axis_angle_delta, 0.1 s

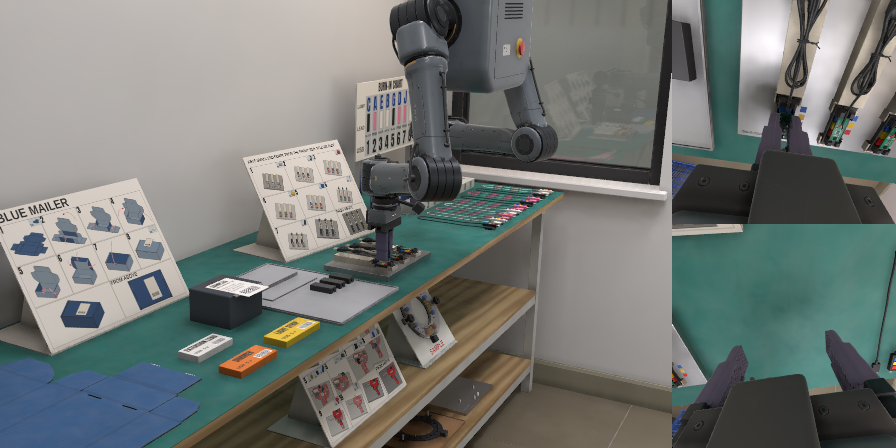R 250 -300 911, 0 0 -100, 0 -100 0, 94. L 183 91 850, 0 0 -100, -1 -100 0, 12. Base. Camera -739 2018 1476, 47 -85 -25, -87 -48 1

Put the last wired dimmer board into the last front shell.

right position: 0.0 0.0 0.0
left position: 0.0 -0.1 -0.6; rotation: -0.28 -0.92 -0.26 0.1; gripper: 0.7
base: 0.0 0.0 0.0
